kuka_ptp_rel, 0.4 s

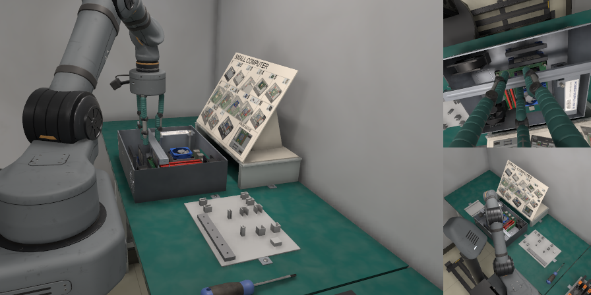R joints -80 21 36 84 -18 69 10, 306 517 124, 0 2 -100, -49 87 2, 35. Torso joints 719. Base. Camera 103 -518 491, 37 86 -35, 93 -37 5

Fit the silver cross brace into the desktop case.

PTP_REL {A1 -0.28, A2 0.55, A3 0.52, A4 1.51, A5 1.03, A6 -2.72, A7 0.66}
GRIP(24.6)
